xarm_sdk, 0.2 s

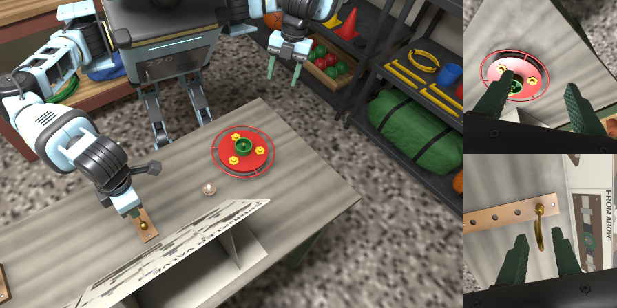R 630 -258 144, 0 1 -100, 98 21 0, 29. L 426 245 210, 17 -18 -97, 71 70 0, 62. Base. Camera 1002 -168 833, -51 23 -83, 39 92 1
right.set_servo_cartesian([629.6, -258.5, 144.4, -180.0, -0.7, 102.4])
right.set_gripper_position(223)
left.set_servo_cartesian([426.3, 245.4, 209.5, -180.0, 14.5, 134.4])
left.set_gripper_position(480)
base.move(0.0, 0.0, 0.0)

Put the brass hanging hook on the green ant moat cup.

right.set_servo_cartesian([629.6, -258.5, 119.4, -180.0, -0.7, 102.3])
left.set_servo_cartesian([426.4, 245.6, 209.5, -180.0, 14.5, 134.4])
